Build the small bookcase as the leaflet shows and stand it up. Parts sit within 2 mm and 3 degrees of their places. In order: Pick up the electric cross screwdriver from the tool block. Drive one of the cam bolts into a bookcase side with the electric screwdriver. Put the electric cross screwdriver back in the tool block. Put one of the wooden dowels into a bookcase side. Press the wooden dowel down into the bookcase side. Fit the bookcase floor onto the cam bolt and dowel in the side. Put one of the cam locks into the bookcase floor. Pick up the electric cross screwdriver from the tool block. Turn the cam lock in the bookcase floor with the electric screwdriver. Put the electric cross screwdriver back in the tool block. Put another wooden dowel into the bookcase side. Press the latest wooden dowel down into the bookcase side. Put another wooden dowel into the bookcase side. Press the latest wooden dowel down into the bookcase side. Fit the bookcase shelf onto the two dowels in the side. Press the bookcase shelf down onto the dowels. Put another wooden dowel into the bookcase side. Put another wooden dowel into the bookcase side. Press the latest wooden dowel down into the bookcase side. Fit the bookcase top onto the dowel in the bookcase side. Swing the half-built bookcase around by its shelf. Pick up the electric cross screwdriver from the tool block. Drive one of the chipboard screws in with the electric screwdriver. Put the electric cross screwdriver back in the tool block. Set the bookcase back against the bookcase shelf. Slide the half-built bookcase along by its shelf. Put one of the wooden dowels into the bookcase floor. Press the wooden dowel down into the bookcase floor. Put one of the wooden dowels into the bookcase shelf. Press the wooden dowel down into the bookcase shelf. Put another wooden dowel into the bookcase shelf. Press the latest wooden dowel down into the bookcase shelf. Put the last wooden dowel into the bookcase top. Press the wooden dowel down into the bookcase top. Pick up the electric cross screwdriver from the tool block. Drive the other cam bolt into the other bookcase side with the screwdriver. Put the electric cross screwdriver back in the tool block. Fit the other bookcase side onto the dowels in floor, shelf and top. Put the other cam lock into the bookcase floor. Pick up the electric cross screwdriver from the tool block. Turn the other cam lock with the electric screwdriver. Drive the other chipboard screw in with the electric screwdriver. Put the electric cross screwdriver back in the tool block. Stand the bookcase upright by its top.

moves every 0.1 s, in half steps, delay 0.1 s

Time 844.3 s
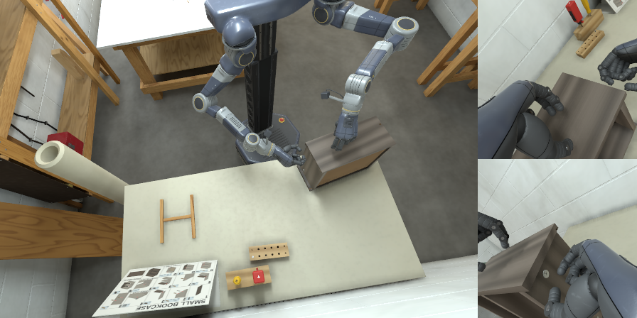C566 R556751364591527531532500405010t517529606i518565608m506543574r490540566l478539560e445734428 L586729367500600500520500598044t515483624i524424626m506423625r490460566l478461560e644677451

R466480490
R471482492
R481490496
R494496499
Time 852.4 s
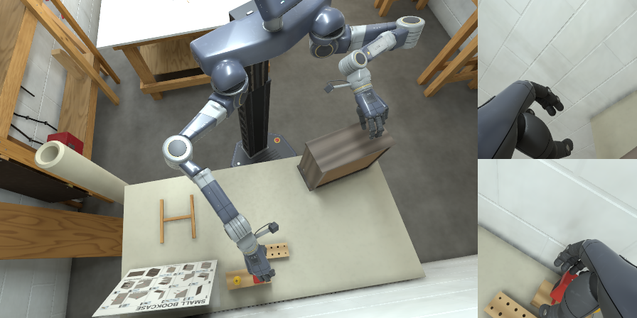C566 R509741250517598506525501403062t515508625i521585625m504585625r487587622l473584610e444672332 L603695358527586456481549585044t515483624i524424626m506423625r490460566l478461560e648674450

R472522445490504530500
R479516460493502523500
R487508480
R496502497497500504500e511498494
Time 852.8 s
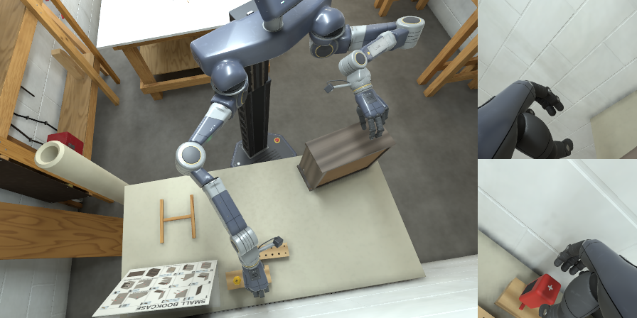C566 R503745240500600501524501403062t515509625i521585625m504585625r487587622l473584610e452673328 L603695358527586456481549585044t515483624i524424626m506423625r490460566l478461560e648674450

Re506490499
hold
hold
R498516500500510498500
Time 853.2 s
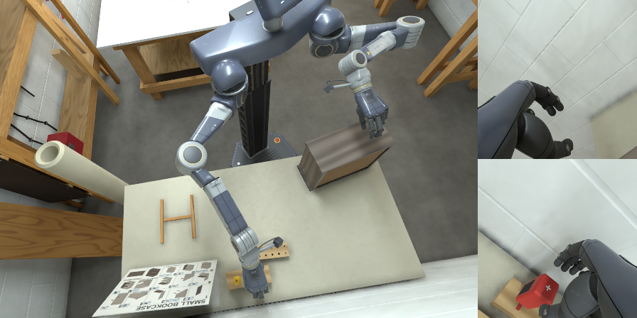C566 R503745240500600500524500403062t515508625i521585625m504585625r487587622l473584610e453672328 L603695358527586456481549585044t515483624i524424626m506423625r490460566l478461560e648674450

R496536499502518498500
R496552501502516500500
R498562502500510500500
R500566502
